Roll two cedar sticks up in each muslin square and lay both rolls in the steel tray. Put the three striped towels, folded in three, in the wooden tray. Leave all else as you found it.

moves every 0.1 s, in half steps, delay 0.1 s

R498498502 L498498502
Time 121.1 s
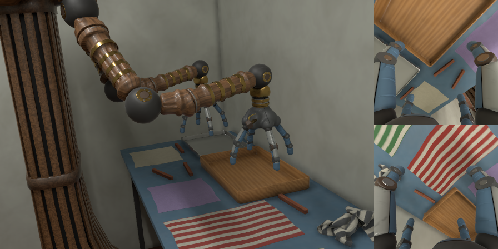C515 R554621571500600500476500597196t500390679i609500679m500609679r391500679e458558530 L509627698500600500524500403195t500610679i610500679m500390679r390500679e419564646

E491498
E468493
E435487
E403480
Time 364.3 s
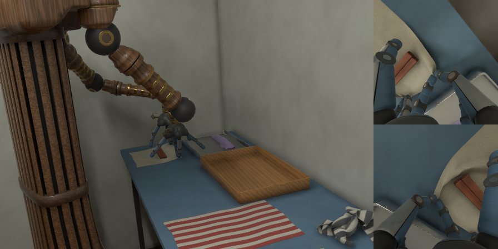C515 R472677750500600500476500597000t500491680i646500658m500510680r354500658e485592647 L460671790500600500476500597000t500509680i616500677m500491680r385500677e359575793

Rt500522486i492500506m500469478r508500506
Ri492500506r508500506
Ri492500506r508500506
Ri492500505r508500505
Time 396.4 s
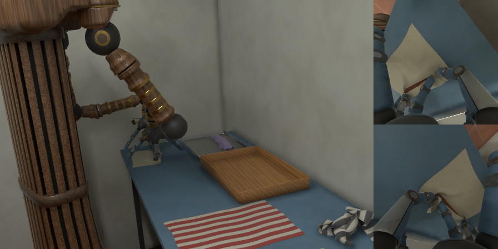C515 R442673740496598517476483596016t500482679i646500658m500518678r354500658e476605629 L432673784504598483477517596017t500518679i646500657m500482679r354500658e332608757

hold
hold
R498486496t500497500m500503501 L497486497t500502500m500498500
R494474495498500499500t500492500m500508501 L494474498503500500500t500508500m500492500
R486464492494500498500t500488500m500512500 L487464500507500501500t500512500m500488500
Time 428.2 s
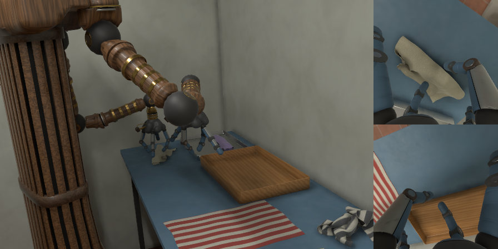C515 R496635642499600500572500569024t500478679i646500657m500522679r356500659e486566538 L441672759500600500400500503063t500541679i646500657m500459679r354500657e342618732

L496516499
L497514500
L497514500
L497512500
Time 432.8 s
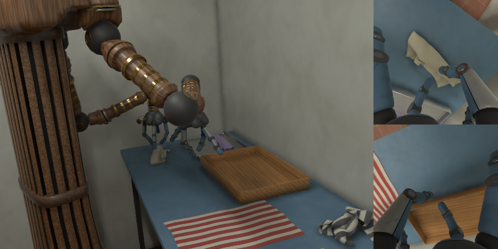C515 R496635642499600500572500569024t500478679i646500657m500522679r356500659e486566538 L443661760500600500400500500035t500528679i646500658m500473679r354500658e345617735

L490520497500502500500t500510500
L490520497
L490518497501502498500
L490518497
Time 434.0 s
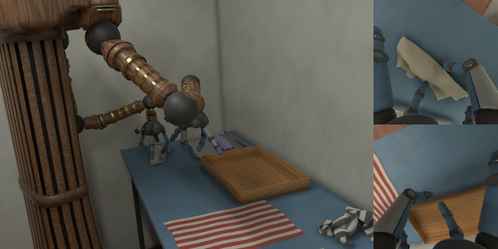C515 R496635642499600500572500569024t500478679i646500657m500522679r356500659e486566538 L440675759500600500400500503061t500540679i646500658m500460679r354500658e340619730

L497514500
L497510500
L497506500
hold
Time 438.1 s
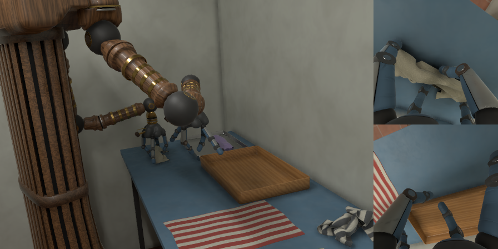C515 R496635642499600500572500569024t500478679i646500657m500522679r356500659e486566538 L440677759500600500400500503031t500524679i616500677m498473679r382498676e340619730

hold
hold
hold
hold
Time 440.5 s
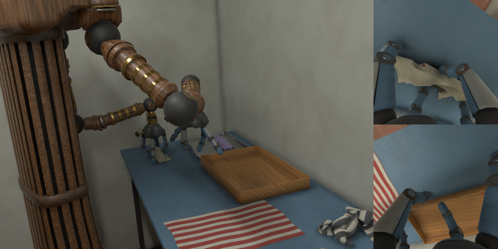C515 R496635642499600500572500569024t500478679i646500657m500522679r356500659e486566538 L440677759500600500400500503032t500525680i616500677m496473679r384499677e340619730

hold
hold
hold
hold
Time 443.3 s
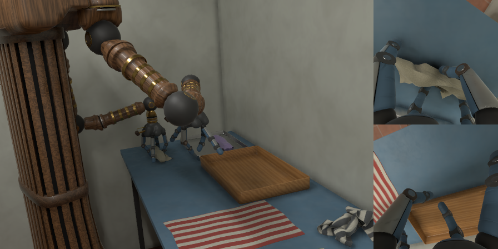C515 R496635642499600500572500569024t500478679i646500657m500522679r356500659e486566538 L440675759500600500400500503032t500525680i616500677m497473679r384499677e341618730

L497484500
L497484500
L497484500
L497482500500498500500
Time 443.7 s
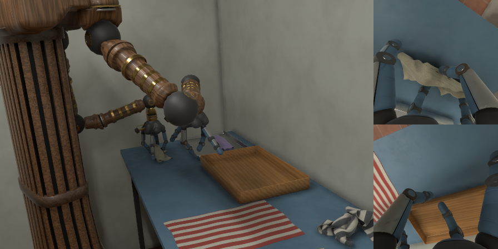C515 R496635642499600500572500569024t500478679i646500657m500522679r356500659e486566538 L440672759500600500400500503032t500525680i616500677m499473679r384500677e341618731

L499482502
L500484500m500503499
L500484500t500506504i530500481m500491506r470500481
L499484502t500506504m500492505
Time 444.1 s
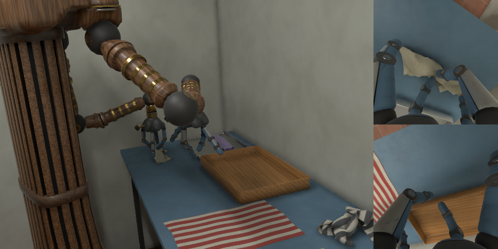C515 R496635642499600500572500569024t500478679i646500657m500522679r356500659e486566538 L441668759500600500400500502007t500514675i617500676m500487673r383500676e342618731

L499484502500498500500t500501501i519500487m500499501r482500487
L499486502t500500501i507500494m500499501r493500494
L498490499t500501501i503500497m500498502
Lt500500501m500499501
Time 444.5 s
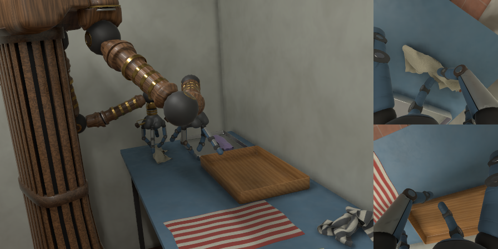C515 R496635642499600500572500569024t500478679i646500657m500522679r356500659e486566538 L441664759500600500400500501018t500519679i645500659m500481678r354500658e343618732

L497498500t500501500m500499501
hold
Lt500502500m500499500
R493500512500496500500 L497498503500504500500t500502500m500498500
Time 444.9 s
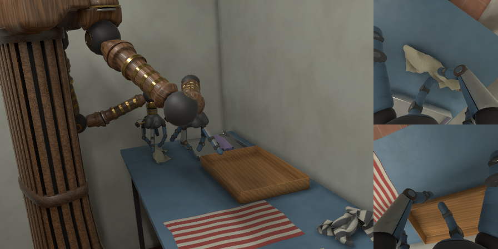C515 R496635642499600500572500569024t500478679i646500657m500522679r356500659e486566538 L441664759500600500400500501021t500520679i646500658m500480679r354500657e343618732

R485502529500490500500 L499494507500512500500
R478504549500482500500 L500492513500520500500m500499500
R472508567500476500500 L502490517498526499500
R468510575500474500500 L504488521498528499500
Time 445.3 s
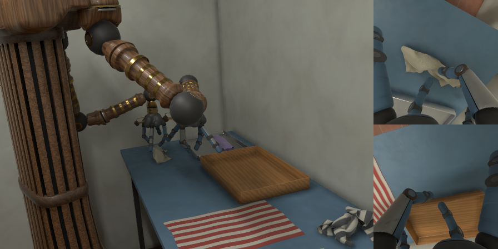C515 R492637652499600500562501578024t500478679i646500657m500522679r356500659e493568548 L442663762500600500401500515023t500521679i646500658m500478679r354500657e343616739

R467508576501474498500 L502488522500528500500
R467508573501474498500 L502488520501528498500
R466508575501474498500 L502488517500530497500
R466510575501474498500 L503490518498530499500
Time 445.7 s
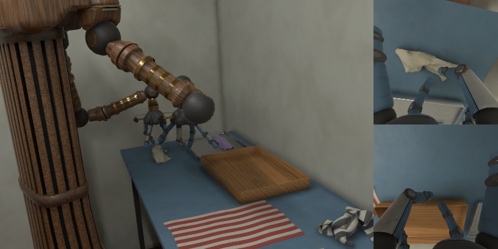C515 R485639669500600500545500589024t500478679i646500657m500522679r356500659e502572567 L443660766500600500407500538023t500521679i646500658m500478679r354500657e343612748

R467512573500474500500 L504492521500530500500
R470514573502474501500 L504494521500530500500
R471516571503474500500 L504494521498532499500
R469518570503474500500 L504496524498532499500
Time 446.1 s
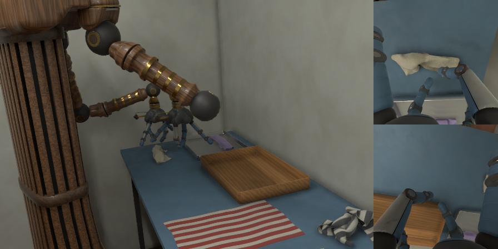C515 R479642686499600499526501597024t500478679i646500657m500522679r356500659e507575586 L445659771499600500419500559023t500521679i646500658m500478679r354500657e343608757

R469518570503474500500e515502584 L505496522501532498500
R469518570501474498500e512500584 L507498521501532498500
R469518570501474498500e505502583 L505498522498532499500
R469520570503476500500e500502580 L504500521498532499500
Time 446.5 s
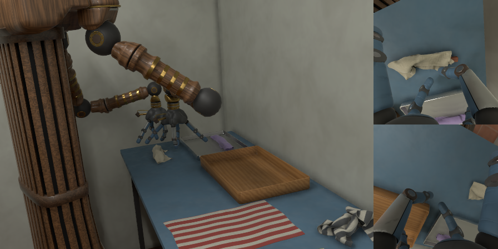C515 R472647702500600499505501600024t500478679i646500657m500522679r356500659e510576606 L446659776500600500437500578023t500521679i646500658m500478679r354500657e344603765

R471522569503476500500 L505502519501532498500
R473524568503480500500 L505504517501528498500
R473526568502484501500 L504506514500522500500
R476530568502486501500 L504508511500520500500
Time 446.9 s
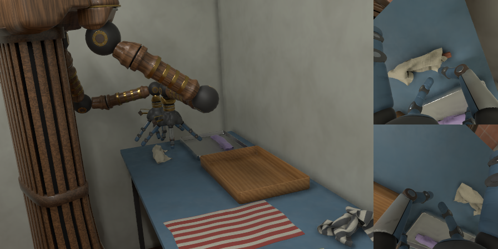C515 R465654720499600499488501599024t500478679i646500657m500522679r356500659e508577624 L448661781500600500457500590023t500521679i646500658m500478679r354500657e344599771

R476532568503488500500 L504508511500520500500
R478532569504488498500e479500571 L504508508500520497500
R477532567503488500500e479498571 L504510508501518498500
R482526557503490500500e479500558 L504508508500516500500
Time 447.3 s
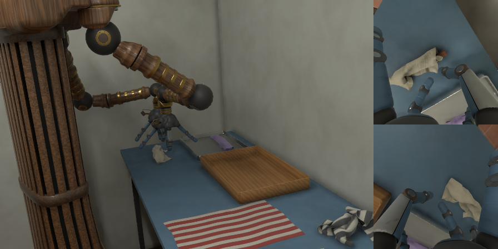C515 R461660735499600499479501598024t500478679i646500657m500522679r356500659e503577640 L449663783500600500470500595023t500521679i646500658m500478679r354500657e345596774

R487520541503494500500e482500542 L505506504500512500500
R494510521503496500500 L503502500500506500500
R499502504 L500500497
L498496496501500498500
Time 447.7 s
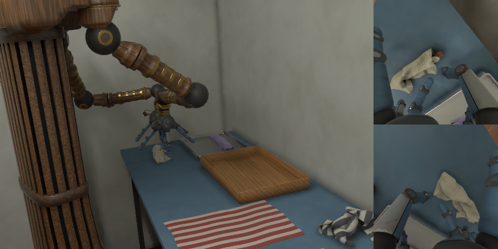C515 R459663741499600500476500597024t500478679i646500657m500522679r356500659e500577646 L449664784500600500476500597023t500521679i646500658m500478679r354500657e346595775

R500498497
hold
L500500500
hold
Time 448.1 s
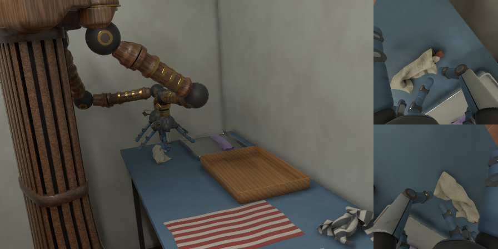C515 R459663741499600500476500597024t500478679i646500657m500522679r356500659e500577646 L449664784500600500476500597023t500521679i646500658m500478679r354500657e345595775

R504500495 L500498497
hold
hold
hold
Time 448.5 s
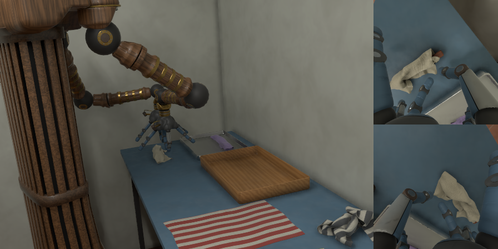C515 R459664741499600500476500597024t500478679i646500657m500522679r356500659e500577646 L449664784500600500476500597023t500521679i646500658m500478679r354500657e345595775

R497500500500498500500 L497496500
R497504503501494498500 L496494502
R498506506501492498500 L493492505
R497508507501490498500 L492490507
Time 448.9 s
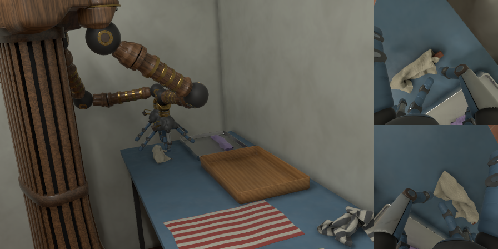C515 R459665742500600500471500596024t500478679i646500657m500522679r356500659e500577647 L448663785500600500476500597023t500521679i646500658m500478679r354500657e344595775

R495510509500488497500 L491488508
R495510509500488497500 L489488507
R495510509501488498500 L489490507
R495510509501488498500 L491490508
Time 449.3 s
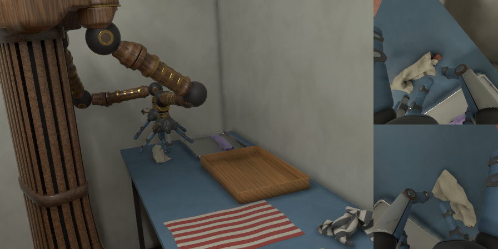C515 R458667745502600500463500593024t500478679i646500657m500522679r356500659e499576651 L447661787500600500476500597023t500521679i646500658m500478679r354500657e342594776

R495510506501488498500 L492488507
R496512505501488498500 L491488505
R496516505501492498500 L491490505
R496520505501496498500 L491492508
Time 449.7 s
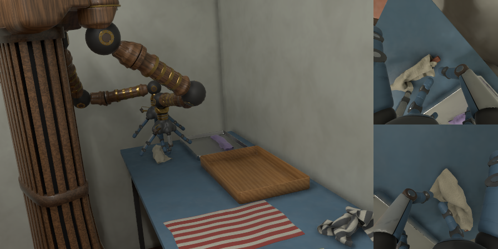C515 R457671747503600501455501590024t500478679i646500657m500522679r356500659e497576653 L445659789500600500476500597023t500521679i646500658m500478679r354500657e341593777

R499526502 L492492507
R498528499 L493494505
R498524499 L495494503
R500516497 L496496502
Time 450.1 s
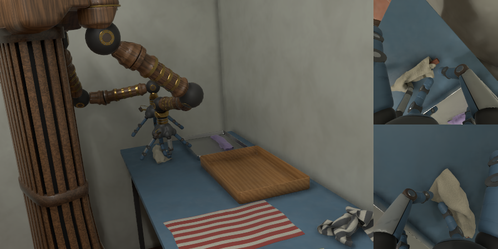C515 R457677747503600501455501589024t500478679i646500657m500522679r356500659e495579654 L443658791500600500476500597023t500521679i646500658m500478679r354500657e339593778

R500506497 L497496500
hold
Rm500501500
Rr498500498
hold
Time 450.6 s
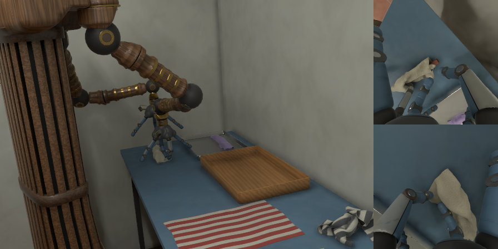C515 R457677747504600502455500589024t500478679i646500657m500522679r355500658e494579654 L443658792500600500476500597023t500521679i646500658m500478679r354500657e339593778

hold
Rt500499500r498500497 L501498496
Rr500500499 L502498494
Rr501499500
Rm500501501r501499500
Rr501500500
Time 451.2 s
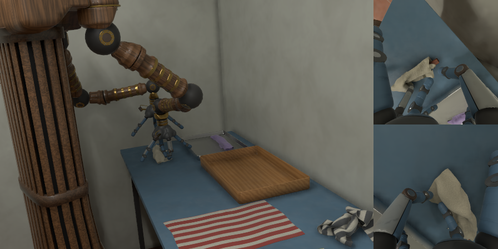C515 R457677747504600502455500589025t500477679i646500657m500522679r356500660e494579654 L443658791500600500476500597023t500521679i646500658m500478679r354500657e340593778

Rr501500499
Rt500505500m500495500r497500497
Rr498500498
Rt500505500m500495500
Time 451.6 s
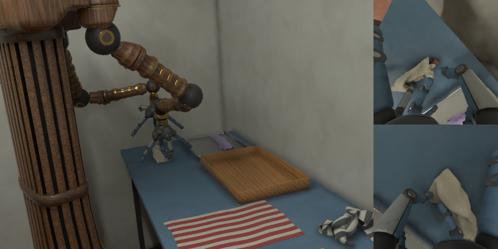C515 R457677747504600502455500589018t500481679i646500657m500518679r354500657e494579654 L443658791500600500476500597023t500521679i646500658m500478679r354500657e340593778

Rt500505500m500495500
Rt500505500m500495500
Rt500505500m500495500
Rt500505500m500495500
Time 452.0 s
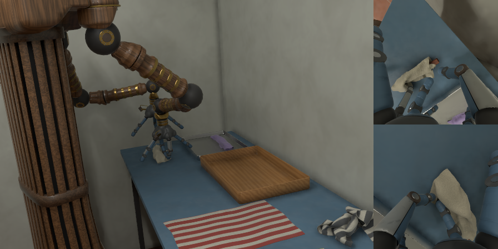C515 R457677747503600501455500589006t500487679i646500657m500512679r353500657e494579654 L443658791500600500476500597023t500521679i646500658m500478679r354500657e340593778

Rt500505500m500495500
Rt500505500m500495500
Rt500505500m500494502
Rt500506500
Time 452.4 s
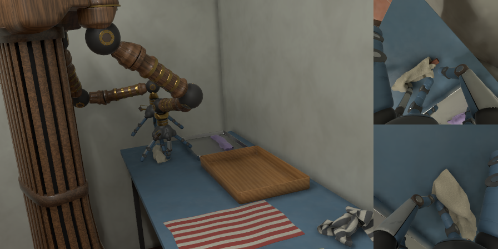C515 R457677748503600501455500589000t500491681i646500657m500507681r354500657e494579654 L443657791500600500476500597023t500521679i646500658m500478679r354500657e340593778

R501504496t500511494i497500503m500487492r503500503
Rt500519489i493500506m500474485r507500506
Rt500525483i493500506m500465477r507500506
Rt500524484i492500506r508500506
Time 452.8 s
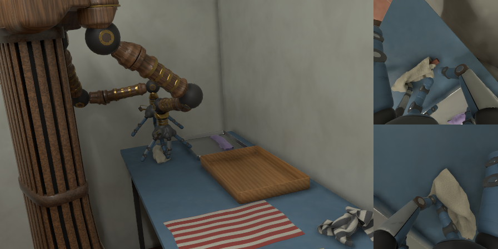C515 R457677748503600502455500589000t500493681i640500663m500505682r357500660e495579654 L443658791500600500476500597023t500521679i646500658m500478679r354500657e340593778

Ri492500506r508500506
Ri492500506r508500506
Ri492500505r508500506
Ri492500505
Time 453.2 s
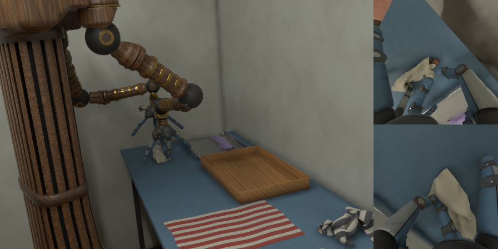C515 R457677748504600502455500589000t500493681i630500670m501505682r359500662e495579654 L443658791500600500476500597023t500521679i646500658m500478679r354500657e340593778

Ri492500505r508500506
Ri492500505
R499502494t500523485i493500504m500468479r508500506e502496507
R499494494t500522486i496500502m500470480r508500506
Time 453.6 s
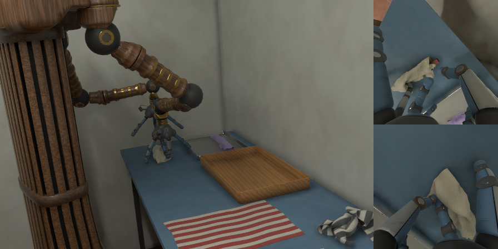C515 R457677747505600502455500589000t500493681i622500675m500505682r363500665e495578654 L443658791500600500476500597023t500521679i646500658m500478679r354500657e340593778

R498486493t500521487m500471481r508500505
R496480492497502503500t500520487i498500501m500471482r508500505
R495478493t500520488m500472483r508500505
R497480495500502500500t500519488m500473483r508500505
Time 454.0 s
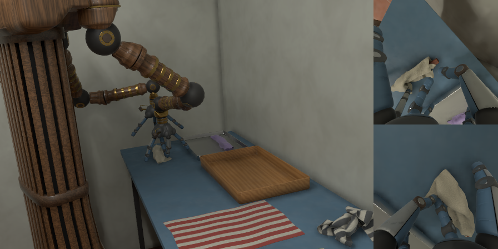C515 R456673746503600501455501590000t500493681i619500676m500506682r373500672e496577654 L443658791500600500476500597023t500521679i646500658m500478679r354500657e340593778

R498484496i499500500r509500505
Rt500502498i503500498m500499498r502500501
Ri514500492m500500497r490500494
Ri519500488r482500489
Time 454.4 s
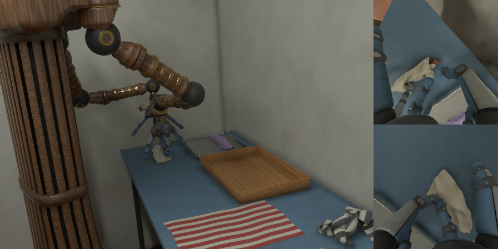C515 R456671746503600501456501590000t500492680i623500674m500508682r377500674e497577653 L443658791500600500476500597023t500521679i646500658m500478679r354500657e340593778

Rt500504498i517500489m500496496r483500489
Rt500503498i511500492r490500492
Rr495500496
hold
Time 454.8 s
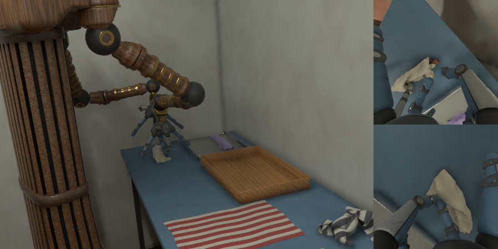C515 R456671746503600501456501590000t500493679i640500662m500509680r360500663e497577653 L443658791500600500476500597023t500521679i646500658m500478679r354500657e340593778

Rr499500499
Ri499500501
Ri498500501
Ri498500502r502500501
Rr502500502
Ri499500501
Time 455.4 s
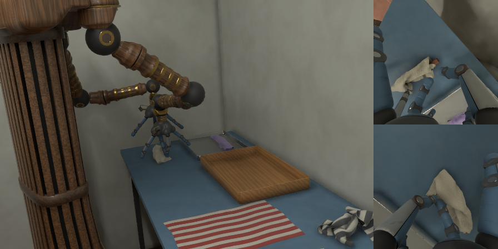C515 R456671746503600501456501590000t500493679i640500663m500509680r361500663e497577653 L443658791500600500476500597023t500521679i646500658m500478679r354500657e340593778

Ri501500499r501500501
Ri502500498
Rt500502498i500500499
Ri498500501
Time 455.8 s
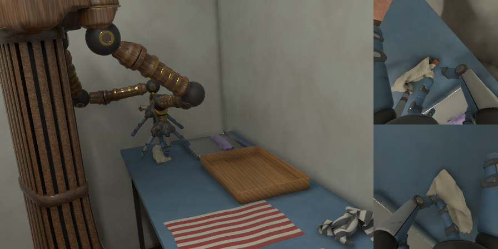C515 R456671746503600501456501590000t500493679i639500663m500509680r362500664e497577653 L443658791500600500476500597023t500521679i646500658m500478679r354500657e340593778

Ri498500502m500495496
Rt500503498i497500503m500494496r503500502
Rt500502499i496500503m500495497
R500498497502502501500t500495500i500500499m500502499r499500499
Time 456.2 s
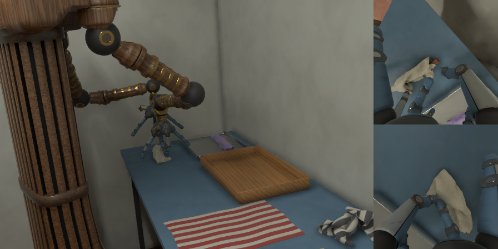C515 R456671746503600501456501590000t500493678i636500666m500509680r364500665e497577653 L443658791500600500476500597023t500521679i646500658m500478679r354500657e340593778

R500496497t500482503i507500495m500515501r493500495
R500496500500502500500t500481501i510500492m500518500r490500492
R500496500500504500500t500485499i508500494m500518500
R500498500500504500500m500510500
